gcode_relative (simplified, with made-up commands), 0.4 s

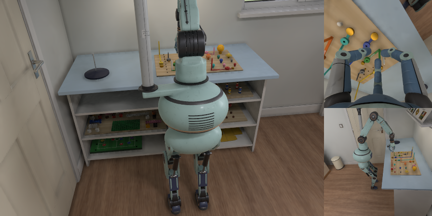R 431 -54 911, -1 0 -100, -18 98 0, 23, tips 0 -26 144, 14 8 142, -14 8 142. Base. Camera -1135 265 1536, 84 -9 -54, -14 -99 -5

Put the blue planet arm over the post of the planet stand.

G91 G1 X-2.5 Y-14.9 Z-31.7 A-0.3 B0.0 C2.0 S40.9
M100 (thumb) 0.0 0.3 1.3
M100 (index) 3.4 1.7 1.8
M100 (middle) -3.4 1.8 1.8
